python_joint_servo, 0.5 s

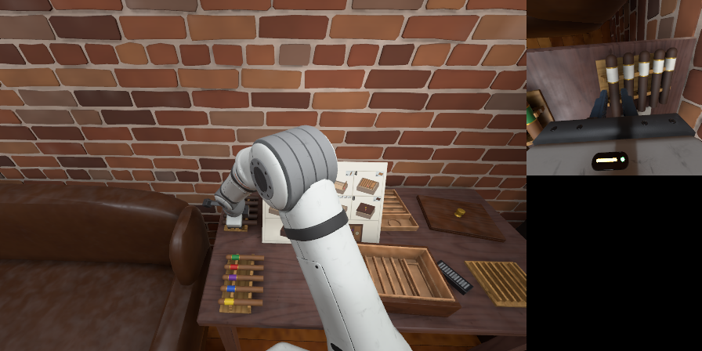R joints -48 39 103 -28 24 -33, 492 419 46, 33 8 -94, 91 25 34, 24. Torso joints 445. Base. Camera 6 175 707, 74 22 -64, 29 -96 0
arm.servo_j([-0.842, 0.675, 1.802, -0.492, 0.421, -0.574])
arm.gripper.move(0.024)
torso.move(0.445)
base.move(0.000, 0.000, 0.000)

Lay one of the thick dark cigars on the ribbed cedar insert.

arm.servo_j([-0.838, 0.703, 1.788, -0.507, 0.406, -0.561])
